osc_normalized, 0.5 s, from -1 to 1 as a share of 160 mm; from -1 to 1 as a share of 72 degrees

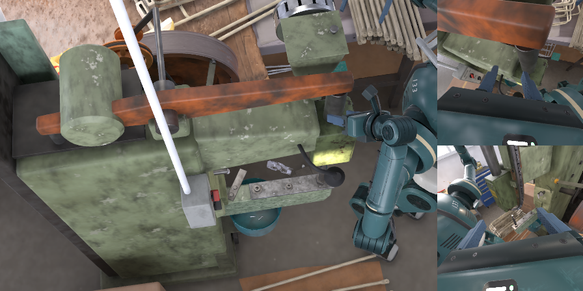R 373 -52 1284, -21 92 -34, 98 21 -5, 110. L 204 336 1420, 74 -10 -67, -47 -79 -40, 50. Camera -95 1024 2882, 31 -27 -91, -78 -61 -8

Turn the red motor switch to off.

[0.000, 0.000, 0.000, 0.000, 0.000, 0.000, -1.00, 0.282, 0.490, -0.037, 0.058, 0.023, 0.253, 0.20]
